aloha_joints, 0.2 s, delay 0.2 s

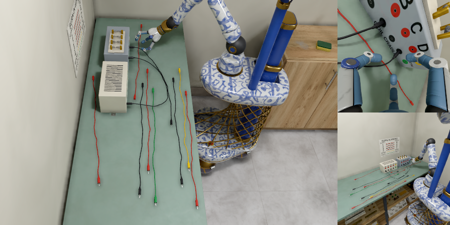R joints 26 33 1 119 -56 -28 90, 612 -148 79, 76 9 -65, 42 -83 38, 60, tips 0 -37 140, 33 19 141, -33 19 141. Torso joints 489. Base. Camera 438 1528 1397, -2 -65 -76, -100 -6 7
[0.455, 0.583, 0.020, 2.070, -0.974, -0.495, 1.579, 0.42, 0.000, -0.037, 0.140, 0.033, 0.019, 0.141, -0.033, 0.019, 0.141, 0.489, 0.000, 0.000, 0.000]

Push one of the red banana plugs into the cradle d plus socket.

[0.464, 0.550, 0.070, 2.222, -1.002, -0.722, 1.448, 0.54, 0.000, -0.046, 0.146, 0.040, 0.023, 0.147, -0.040, 0.023, 0.147, 0.488, 0.000, 0.000, 0.000]
